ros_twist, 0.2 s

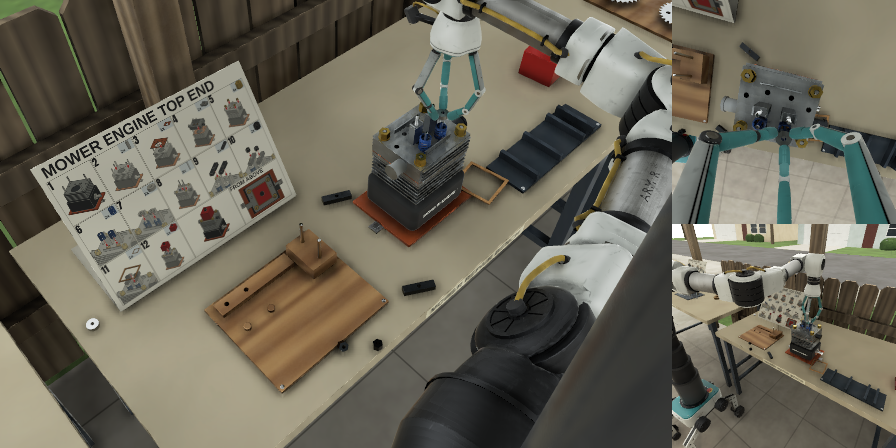R 415 -688 248, -1 1 -100, -40 -92 0, 18, tips 0 -16 198, 13 8 198, -12 8 197. Base. Camera 8 103 1024, 40 -48 -79, -77 -64 0

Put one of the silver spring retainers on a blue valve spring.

twist: {linear: {x: 0.000, y: 0.000, z: -0.008}, angular: {x: 0.00, y: 0.00, z: -0.02}}
gripper: {position: 0.003}
thumb: {thumb_x: 0.000, thumb_y: 0.000, thumb_z: 0.000}
index: {index_x: 0.000, index_y: 0.000, index_z: 0.000}
middle: {middle_x: 0.000, middle_y: 0.000, middle_z: 0.000}
cmd_vel: {linear: {x: 0.000, y: 0.000}, angular: {z: 0.00}}
